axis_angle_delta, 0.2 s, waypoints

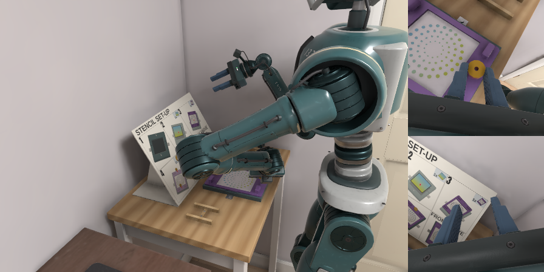R 503 -249 321, 87 27 -41, 47 -71 52, 46. L 248 -54 63, 26 -66 -70, -93 -38 0, 25. Base. Camera 45 861 674, 38 -81 -44, -91 -40 -4

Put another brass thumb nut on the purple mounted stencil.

right position: 0.0 0.0 0.0
left position: 0.1 0.0 0.0; rotation: -0.69 -0.66 0.29 0.5; gripper: 0.0
base: 0.0 0.0 0.0
